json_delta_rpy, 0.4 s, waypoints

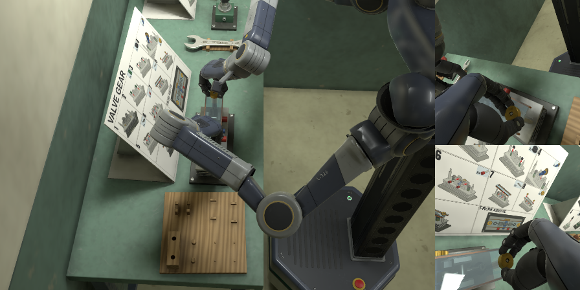R 478 -90 138, 0 0 -100, 79 -61 0, 15, tips 6 31 123, 24 59 123, 4 64 124, -10 42 57, -22 41 51. L 479 101 139, 0 -1 -100, 59 81 -1, 15, tips 25 -31 124, 21 -64 125, 6 -58 124, -10 -42 57, -22 -42 51. Base. Camera 417 814 1217, 3 -56 -83, -100 -5 0

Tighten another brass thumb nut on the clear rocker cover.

{"right": {"position": {"x": -0.4, "y": -3.9, "z": 0.0}, "rotation": {"roll": -0.4, "pitch": 0.0, "yaw": -12.2}, "grip": 0.00, "thumb": {"thumb_x": 3.3, "thumb_y": 8.7, "thumb_z": -2.3}, "index": {"index_x": -1.2, "index_y": -2.9, "index_z": -0.9}, "middle": {"middle_x": 0.6, "middle_y": -4.2, "middle_z": -1.0}, "ring": {"ring_x": 0.0, "ring_y": 1.0, "ring_z": -1.0}, "little": {"little_x": 0.6, "little_y": -0.9, "little_z": 0.5}}, "left": {"position": {"x": -2.7, "y": 0.5, "z": 0.2}, "rotation": {"roll": 0.3, "pitch": 0.0, "yaw": -11.8}, "grip": 0.01, "thumb": {"thumb_x": -3.6, "thumb_y": -8.0, "thumb_z": -2.0}, "index": {"index_x": 0.8, "index_y": 6.2, "index_z": -1.9}, "middle": {"middle_x": 0.2, "middle_y": 3.2, "middle_z": -1.2}, "ring": {"ring_x": 0.6, "ring_y": 0.4, "ring_z": 0.2}, "little": {"little_x": 0.6, "little_y": 0.6, "little_z": 0.2}}}
